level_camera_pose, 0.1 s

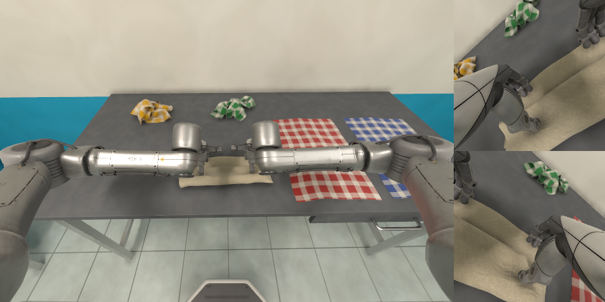R 90 564 436, 0 99 -16, -1 16 99, 62, tips 12 13 134, 25 93 135, 7 90 135, -11 90 131. L -92 563 425, 1 98 -17, 1 -17 -98, 59, tips 13 -15 134, 25 -92 135, 7 -88 135, -12 -89 132. Base. Head 0 48. Camera 1387, 0 75 67, 100 0 0
R522641359500599484499516599062t500500500i500500500m500500500r500500500 L477641356501598483501483402059t500500500i500500500m500500500r500500500 B500500500 E500500

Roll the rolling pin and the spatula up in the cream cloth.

R522641358500599485499515599072t499494501i500507500m500504500r500503500 L477642355500599484501484401070t499507500i500491499m500496500r500496500 E499500
